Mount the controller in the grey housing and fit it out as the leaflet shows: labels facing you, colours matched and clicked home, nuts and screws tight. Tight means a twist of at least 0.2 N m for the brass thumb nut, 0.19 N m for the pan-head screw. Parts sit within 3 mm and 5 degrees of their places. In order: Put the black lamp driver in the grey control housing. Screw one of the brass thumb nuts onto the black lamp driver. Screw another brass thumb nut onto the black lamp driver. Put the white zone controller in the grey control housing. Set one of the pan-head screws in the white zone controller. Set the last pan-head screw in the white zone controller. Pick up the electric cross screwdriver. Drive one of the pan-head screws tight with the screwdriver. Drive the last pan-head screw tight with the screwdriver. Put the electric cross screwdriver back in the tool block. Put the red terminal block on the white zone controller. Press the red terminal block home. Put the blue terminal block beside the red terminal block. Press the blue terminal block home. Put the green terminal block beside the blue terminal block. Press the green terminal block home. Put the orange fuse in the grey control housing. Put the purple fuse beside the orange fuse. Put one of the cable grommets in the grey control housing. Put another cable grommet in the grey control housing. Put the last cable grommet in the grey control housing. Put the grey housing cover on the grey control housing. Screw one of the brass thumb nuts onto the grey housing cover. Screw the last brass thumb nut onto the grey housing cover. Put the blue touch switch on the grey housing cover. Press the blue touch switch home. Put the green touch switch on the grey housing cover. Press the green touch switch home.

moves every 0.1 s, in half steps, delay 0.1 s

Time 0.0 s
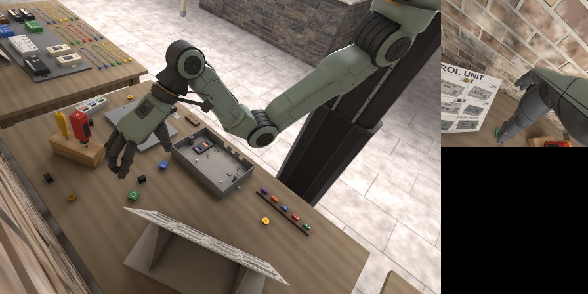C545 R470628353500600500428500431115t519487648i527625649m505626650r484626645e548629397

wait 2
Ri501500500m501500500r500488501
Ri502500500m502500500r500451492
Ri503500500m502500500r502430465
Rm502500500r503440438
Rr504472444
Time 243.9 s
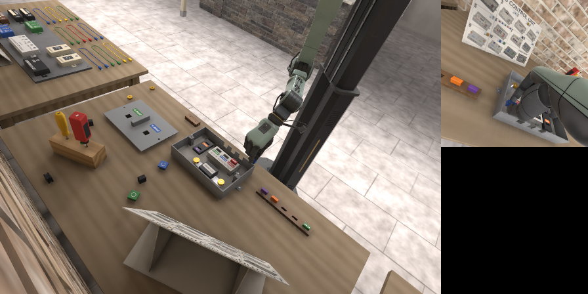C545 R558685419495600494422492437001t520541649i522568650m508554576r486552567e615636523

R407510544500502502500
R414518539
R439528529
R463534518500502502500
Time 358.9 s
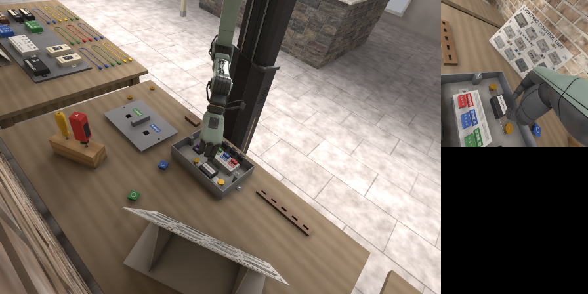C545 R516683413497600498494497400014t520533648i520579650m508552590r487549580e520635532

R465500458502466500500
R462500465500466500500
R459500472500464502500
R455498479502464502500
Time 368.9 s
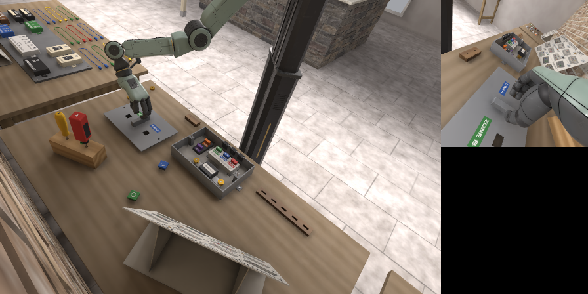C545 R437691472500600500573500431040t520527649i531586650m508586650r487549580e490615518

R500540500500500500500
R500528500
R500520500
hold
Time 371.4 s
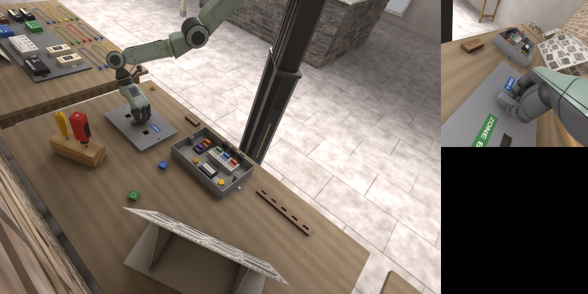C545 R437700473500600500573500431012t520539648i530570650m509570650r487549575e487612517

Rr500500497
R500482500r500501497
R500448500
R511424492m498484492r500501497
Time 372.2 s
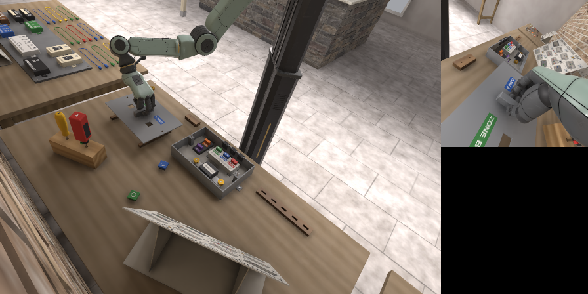C545 R444681467499600500573500431012t520539648i530570650m509570650r487551568e496619518

R584488435
R586494435
R587496437
R585498437
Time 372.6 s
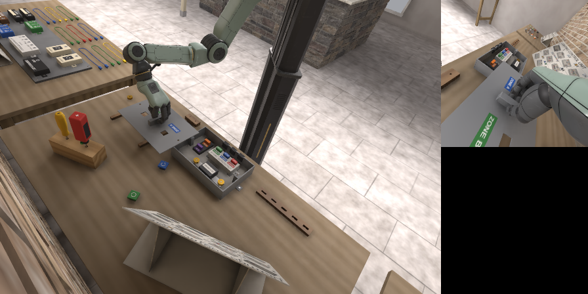C545 R463679452499600500573501431012t520539648i530570650m509570650r487551567e509625516

R582500436
R584500435
R584498435
R585498437
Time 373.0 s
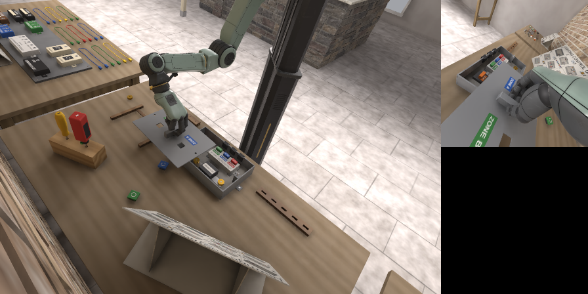C545 R482679438499600501573501431012t520539648i530570650m509570650r487551567e518628513

R585498437
R584500435
R581502438
R574506444
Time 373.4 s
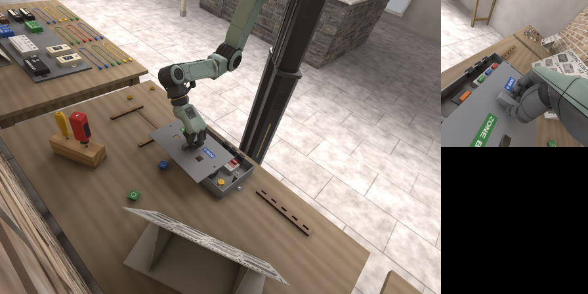C545 R501679423499600501573501431012t520539648i530570650m509570650r487551567e525629510

R558512455t502531488i498486495m498483492r500501500
R539514469
R518508486498500500500
hold
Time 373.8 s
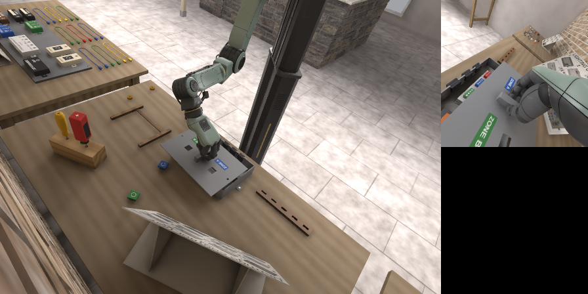C545 R512682414499600501573501432012t520539648i531570650m508570650r487552567e529628506

hold
hold
hold
hold
hold
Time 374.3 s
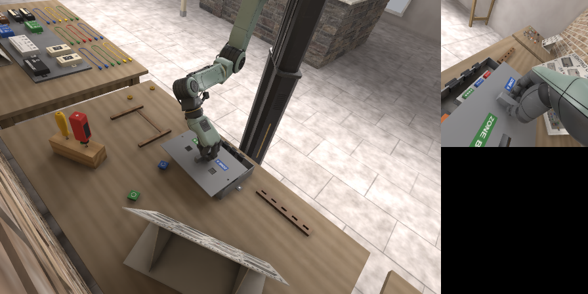C545 R512682414499600500573501431012t520539648i531570650m508570650r487552567e529628506

R521500524498498498500
R543504548498496498500
R548506553498496498500
R540502543498496498500
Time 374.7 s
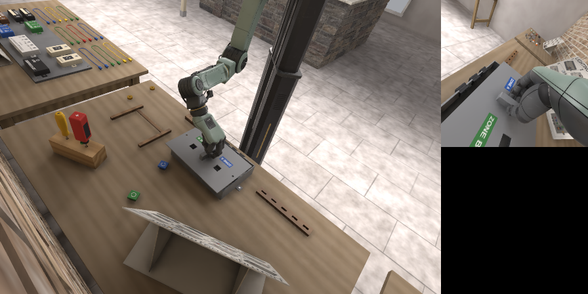C545 R518683421500600499574499433012t520539648i531570650m508570650r487552567e533631512

R523500524
R506500507
hold
hold
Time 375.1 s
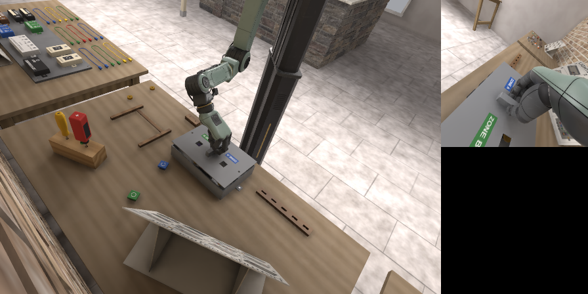C545 R522684425501600498575498434012t520539648i531570650m508570650r487552567e537633518

R500498500
R500502502
R500506500
R500510500
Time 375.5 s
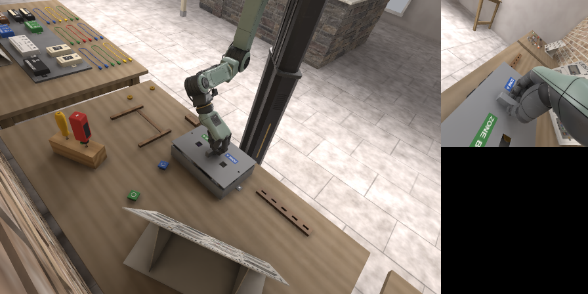C545 R522684425501600498575498434012t520539648i531570650m508570650r487552567e536633518

R500510500
R500508500
R500508500
R500508502
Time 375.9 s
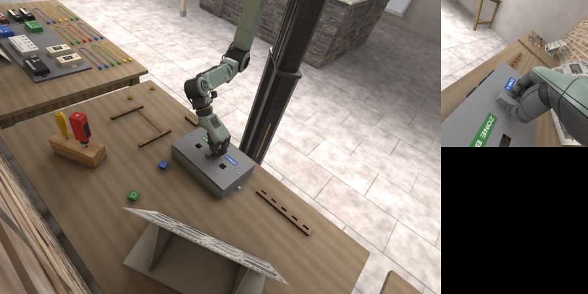C545 R522687425501600498575498434012t520539648i531570650m508570650r487552567e536633518

R500510502
R500510500
R500508500
R500498502
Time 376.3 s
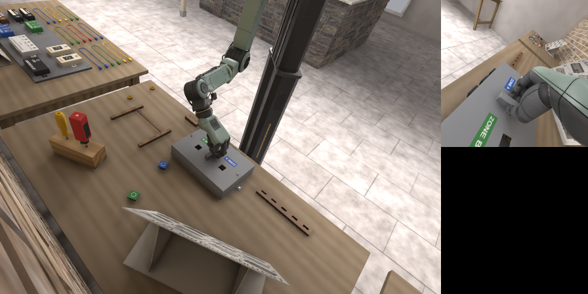C545 R522689425501600498575498434012t520539648i531570650m508569650r487552567e536633518

hold
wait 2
R500498500
hold
R500500500t501523492i498489496m499487493
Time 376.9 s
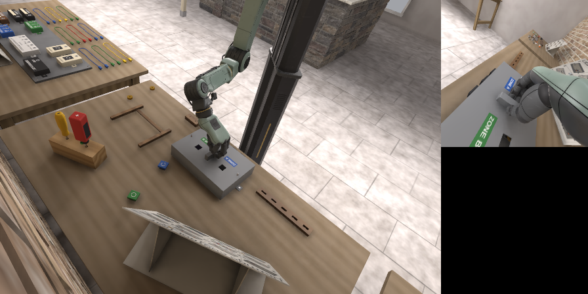C545 R522689425501600498575498434012t520539648i531570650m508570650r487552567e537633518

Rt500508498i499496499m500495498
Rt500499500i500501500m500501500
hold
Ri500501500m500501500
Rt500500499i500501500m500501500
Rt500498500i500503500m500503500
R500500500t500494500i500508500m500509500r500499503
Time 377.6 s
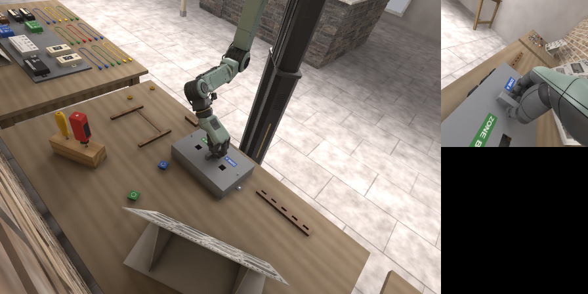C545 R522689425501600498575498434017t520536648i531573650m508572650r487552567e536633518

Rt500490500i500510499m500511499r500499506
Rt500493500i500508500r500499506
Rt500498500m500504500r500499507
Rr500499506
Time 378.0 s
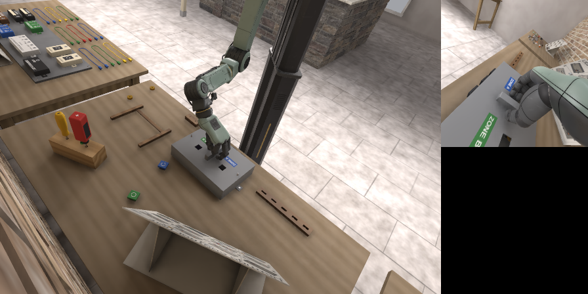C545 R522689425501600498575498434036t520528648i531583650m508583649r487551573e536633518

Rr500498505
hold
hold
hold
R500496500
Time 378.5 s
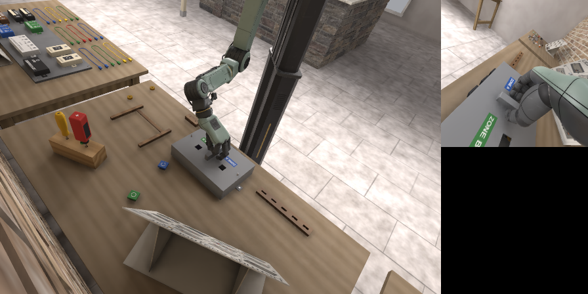C545 R522689425501600498575498434035t520529648i531583650m508583650r487548579e536633518

R500484500
R500470500
R500466500
R500472500
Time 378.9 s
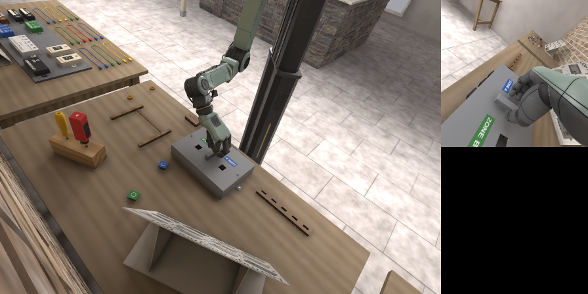C545 R522684425501600498575498434035t520529648i531583650m508583650r487548579e536633518

R500484500
hold
hold
hold
Rt500499501i500502501m500499499
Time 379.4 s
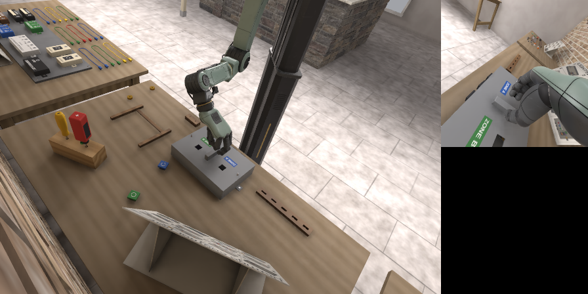C545 R522681425501600498575498434035t520529648i531583650m508583650r487548579e536633518

Rt499490502i498512502m499489493
Rt499475502i496527502m499474474
Rt500467500i491534499m499473455
Rt501472498i493525497m498483455
Rt500480497i493517496m500494467
